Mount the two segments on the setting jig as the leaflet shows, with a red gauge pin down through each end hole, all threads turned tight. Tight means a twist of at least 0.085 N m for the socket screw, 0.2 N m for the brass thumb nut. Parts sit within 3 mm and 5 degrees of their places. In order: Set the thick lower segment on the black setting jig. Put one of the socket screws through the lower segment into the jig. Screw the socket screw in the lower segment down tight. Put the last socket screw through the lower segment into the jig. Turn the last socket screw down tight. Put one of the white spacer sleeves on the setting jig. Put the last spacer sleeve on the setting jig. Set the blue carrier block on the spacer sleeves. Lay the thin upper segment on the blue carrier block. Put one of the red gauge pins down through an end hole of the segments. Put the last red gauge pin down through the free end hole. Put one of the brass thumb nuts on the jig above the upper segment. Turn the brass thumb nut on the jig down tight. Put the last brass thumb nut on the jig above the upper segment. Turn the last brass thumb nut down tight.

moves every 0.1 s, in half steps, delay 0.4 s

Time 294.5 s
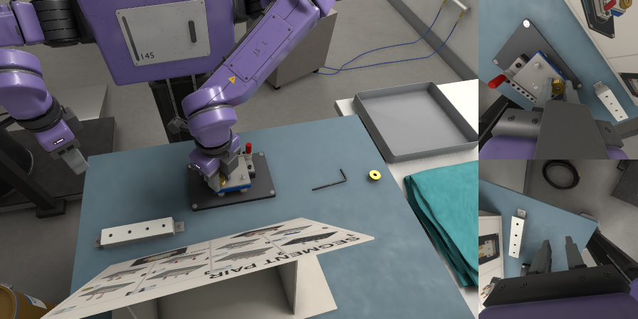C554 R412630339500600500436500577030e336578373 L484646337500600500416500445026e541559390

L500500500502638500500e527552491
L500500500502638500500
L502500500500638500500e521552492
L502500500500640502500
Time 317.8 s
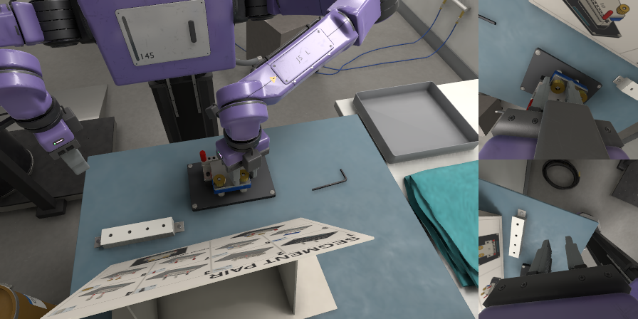C554 R412630339500600500436500577030e336579373 L497646339500600500415500447026e558573395

L500500500500648500500e513550496
L500500500500650500500
L500500500500650500500e510544498
L502500500500650500500
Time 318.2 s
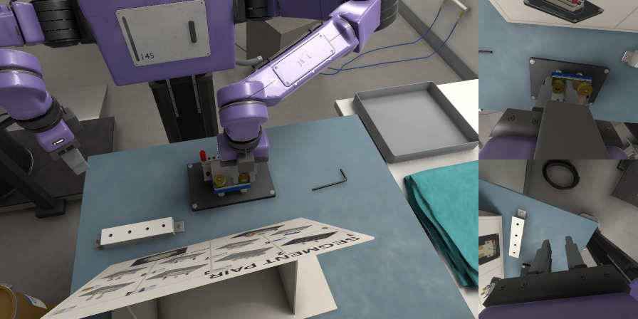C554 R412630339500600500436500577030e336579373 L497646339500600500400500509026e560579394

L502500500500650502500e506546497
L502498500500650502500
L502498500500650502500e501546496
L502498500498650500500
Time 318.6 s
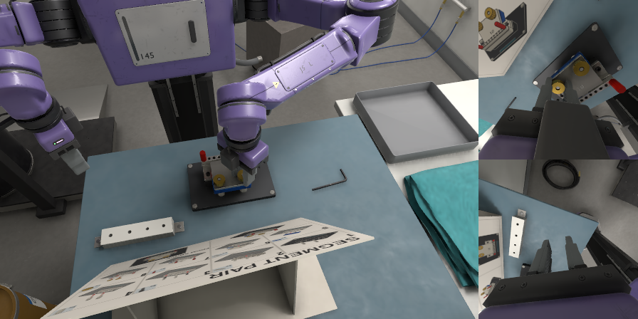C554 R412630339500600500436500577030e336579373 L497646340500600500445500584026e561587393

L502498500498650500500e502542498
L502498500498650500500
L502498500498650500500e493546495
L502498498498650500500
